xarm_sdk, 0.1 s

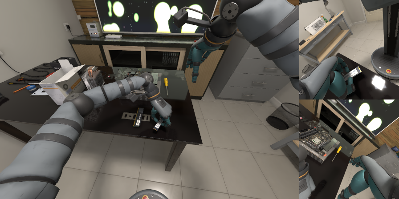R 518 -107 269, 0 0 -100, 100 0 0, 96, tips 15 -12 123, 21 106 124, 4 106 125, -13 107 122, -28 104 102. L 419 -4 36, -9 5 -99, 48 88 0, 9, tips 18 -30 107, 18 -63 108, 6 -44 65, -10 -42 58, -22 -41 52. Camera 138 10 458, 72 9 -68, 13 -99 0
right.set_servo_cartesian([518.3, -107.5, 269.3, -179.9, 0.0, 90.0])
right.set_gripper_position(850)
right.move_thumb(14.9, -12.0, 123.1)
right.move_index(21.1, 105.6, 124.2)
right.move_middle(3.9, 106.3, 125.3)
right.move_ring(-12.6, 106.7, 121.6)
right.move_little(-28.2, 104.4, 102.2)
left.set_servo_cartesian([418.7, -3.7, 36.3, -180.0, -5.9, 151.1])
left.set_gripper_position(75)
left.move_thumb(18.0, -30.0, 106.6)
left.move_index(17.7, -62.6, 108.3)
left.move_middle(6.3, -44.5, 64.8)
left.move_ring(-9.7, -41.6, 58.0)
left.move_little(-21.8, -41.4, 52.2)

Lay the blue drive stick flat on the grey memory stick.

right.set_servo_cartesian([518.3, -107.3, 269.2, -179.9, 0.0, 90.0])
left.set_servo_cartesian([424.2, 8.5, 36.8, -179.9, -5.9, 160.1])
left.set_gripper_position(0)
left.move_thumb(17.8, -32.8, 105.0)
left.move_index(18.2, -58.0, 106.3)
left.move_middle(6.3, -44.6, 64.8)
left.move_ring(-9.8, -41.1, 58.7)
left.move_little(-21.3, -40.6, 52.7)
